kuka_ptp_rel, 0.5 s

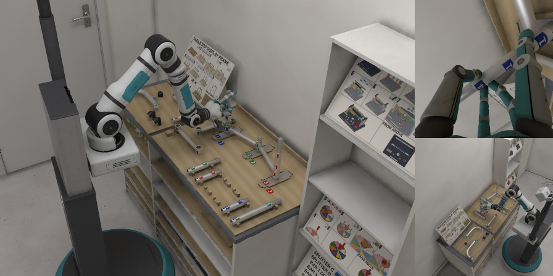R joints -10 43 123 -11 -64 -88, 690 161 176, 91 35 -22, -36 93 -1, 19, tips 0 -19 146, 95 -31 143, 9 14 146, -9 14 145, -89 -29 145. Torso joints 675. Base. Camera -228 -1590 1488, 34 72 -60, 91 -42 1

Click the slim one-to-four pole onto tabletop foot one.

PTP_REL {A1 -0.10, A2 2.07, A3 -0.89, A4 0.23, A5 -1.15, A6 -0.29}
GRIP(4.0)
SET_middle({middle_x 1.1, middle_y 0.1, middle_z 0.1})
SET_ring({ring_x -1.2, ring_y -0.1, ring_z 1.0})
